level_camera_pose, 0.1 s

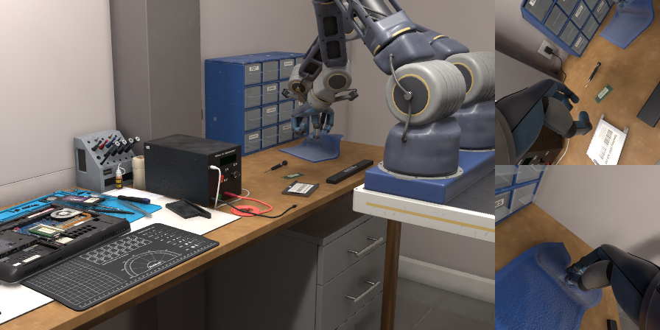R 239 417 1969, -3 99 10, 81 -4 59, 0, tips 13 30 105, 18 41 105, 4 42 105, -10 38 102. L 159 364 1611, 0 100 0, 67 0 -74, 12, tips 14 -22 90, 14 -57 92, 6 -36 62, -9 -34 55. Camera 1238, 0 26 97, 100 0 0
R560604742497599510581496559000t500500500i500500500m500500500r500500500 L540591653500600500567500426012t500500500i500500500m500500500r500500500

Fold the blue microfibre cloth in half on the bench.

R553606738498599513579494561000t506543471i496473484m500488493 Lt500501499
